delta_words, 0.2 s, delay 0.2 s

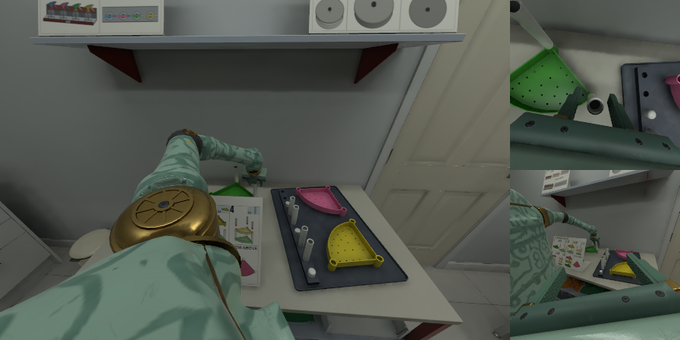R 345 255 -111, -40 7 91, 90 -17 41, 110. L 3 516 696, 6 91 41, 98 2 -19, 48. Base. Head 66 32. Camera 638, 0 53 85, 100 0 0

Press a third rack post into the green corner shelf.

R right 0 L right 13 up 50 near 8 cw 1 B500500500 E499500
